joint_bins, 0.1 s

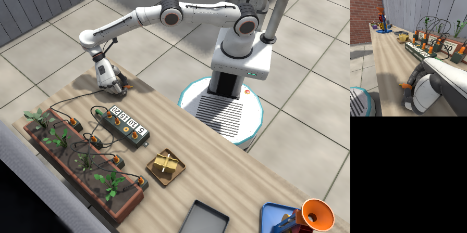R joints 69 74 41 -103 -116 135, 405 -503 -1, -18 49 -85, 94 33 0, 2, tips 25 47 155, 26 81 157, 9 62 106, -14 57 94, -30 55 85. Torso joints 475. Base. Camera 1199 -40 1086, -53 -13 -83, -26 96 1

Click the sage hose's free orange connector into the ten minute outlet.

128 127 129 128 128 128 0 129 133 126 129 124 126 128 127 126 128 128 126 129 127 126 128 128 128 128
